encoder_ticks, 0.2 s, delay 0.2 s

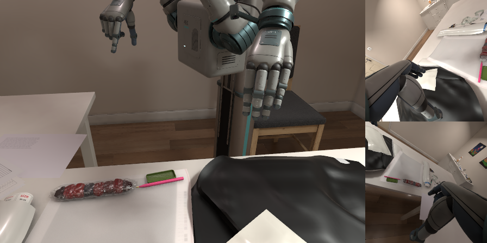R joints 152 17 63 109 110 50 -154, 416 119 283, 0 0 -100, 73 68 0, 65, tips 15 -10 122, 16 103 119, 6 37 87, -9 31 80, -18 32 71. L joints 143 -18 -88 130 -120 68 85, 275 532 247, 0 0 -100, -73 -68 0, 93, tips 15 10 122, 21 -103 119, 4 -102 123, -13 -104 120, -28 -101 99. Torso joints 695. Camera 610 890 462, -39 -78 -49, -89 45 0
3777,2239,2764,3293,3300,2614,295,65,15,-10,122,16,103,119,6,37,87,-9,31,80,-18,32,71,3673,1844,1043,3528,679,2816,3011,93,15,10,122,21,-103,119,4,-102,123,-13,-104,120,-28,-101,99,695

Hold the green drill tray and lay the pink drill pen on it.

3777,2239,2764,3293,3300,2614,295,65,15,-10,122,16,103,119,6,37,87,-9,31,78,-18,32,71,3673,1844,1043,3528,679,2816,3011,65,15,10,122,16,-103,119,6,-37,89,-9,-32,82,-18,-33,73,695
